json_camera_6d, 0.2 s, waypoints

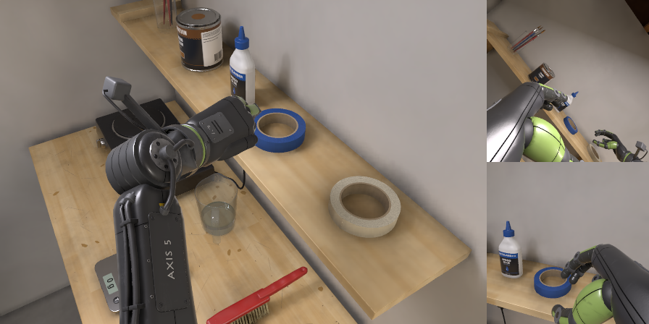R -30 -54 650, 1 7 100, 82 -57 3, 38, tips 15 20 124, 23 74 125, 6 74 125, -10 40 66, -21 39 60. L -510 -116 640, 94 15 -31, -32 71 -63, 96, tips 15 12 123, 21 -106 124, 4 -106 125, -13 -107 122, -28 -104 102. Camera 527, -1 -73 -68
{"right": {"position": [-0.030, -0.054, 0.650], "rotation": [-0.572, -0.818, 0.065, 0.820, -0.571, 0.033], "gripper": 0.038, "thumb": [0.015, 0.020, 0.124], "index": [0.023, 0.074, 0.125], "middle": [0.006, 0.074, 0.125], "ring": [-0.010, 0.040, 0.066], "little": [-0.021, 0.039, 0.060]}, "left": {"position": [-0.510, -0.116, 0.640], "rotation": [-0.123, -0.691, -0.713, -0.319, 0.707, -0.631], "gripper": 0.096, "thumb": [0.015, 0.012, 0.123], "index": [0.021, -0.106, 0.124], "middle": [0.004, -0.106, 0.125], "ring": [-0.013, -0.107, 0.122], "little": [-0.028, -0.104, 0.102]}}

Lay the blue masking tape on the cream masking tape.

{"right": {"position": [-0.013, -0.066, 0.680], "rotation": [-0.617, -0.763, 0.192, 0.784, -0.616, 0.074], "gripper": 0.039, "thumb": [0.015, 0.020, 0.124], "index": [0.023, 0.074, 0.125], "middle": [0.006, 0.074, 0.125], "ring": [-0.010, 0.040, 0.066], "little": [-0.021, 0.039, 0.060]}, "left": {"position": [-0.510, -0.116, 0.641], "rotation": [-0.124, -0.690, -0.713, -0.320, 0.708, -0.630], "gripper": 0.096, "thumb": [0.015, 0.012, 0.123], "index": [0.021, -0.106, 0.124], "middle": [0.004, -0.106, 0.125], "ring": [-0.013, -0.107, 0.122], "little": [-0.028, -0.104, 0.102]}}
